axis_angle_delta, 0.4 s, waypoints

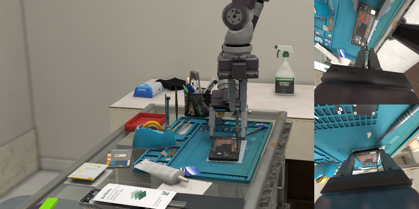R 402 74 25, -8 59 -80, -99 -14 -1, 74. L 357 173 136, 0 0 -100, -96 -29 0, 14. Base. Camera 121 1414 486, 33 -91 -26, -94 -33 -3

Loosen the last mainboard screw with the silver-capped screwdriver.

right position: 0.0 0.0 0.0; rotation: 0.72 0.63 0.29 0.2; gripper: 6.8
left position: 0.1 0.0 0.1; rotation: 0.00 0.01 1.00 34.8; gripper: 0.0
base: 0.0 0.0 0.0
